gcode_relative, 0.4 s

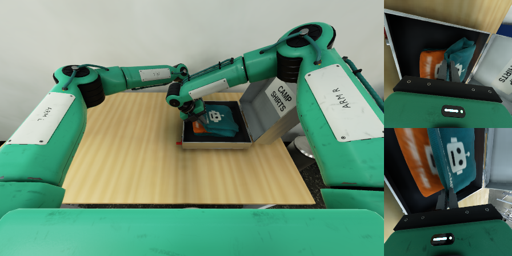R 560 -56 111, 7 -56 -82, 0 -83 56, 7. L 707 -52 109, -5 -56 -83, 1 -83 56, 7. Base. Head 0 50. Camera 134 1 580, 64 0 -77, 0 -100 0

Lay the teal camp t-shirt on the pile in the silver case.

T1 G91 G1 X0.3 Y30.7 Z-20.2 A-0.6 B0.1 C0.0 S4.6
T2 G91 G1 X-0.3 Y30.8 Z-21.1 A-0.6 B0.0 C0.0 S5.1
